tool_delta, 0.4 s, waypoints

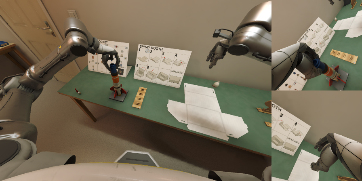R 414 279 444, 1 100 -1, 46 0 89, 52, tips 13 16 134, 26 85 136, 7 85 135, -11 43 71. L -137 323 461, 1 100 1, -74 1 -67, 27, tips 15 -28 134, 26 -71 135, 7 -71 135, -11 -47 60. Base. Camera 591, 0 76 65, 100 0 0

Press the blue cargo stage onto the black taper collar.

R500500499500500500501t500499500i500500500m500500500r500500500 L501500502500500500475t501490498i499505499m500505499r500500500 B500500500
